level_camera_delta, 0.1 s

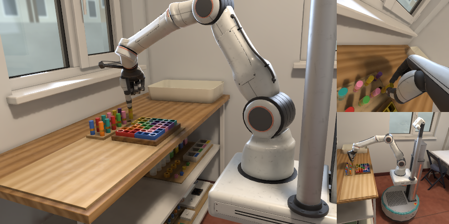R -196 317 1319, 0 100 5, -9 -5 100, 4, tips 22 47 176, 22 83 178, 10 62 93, -14 58 82, -30 58 74. Base. Camera 426, -1 27 96, 100 5 0

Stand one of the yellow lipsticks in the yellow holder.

R534480485493500499496t501511497i502489497m500501497r500501498l500501498 B500500500
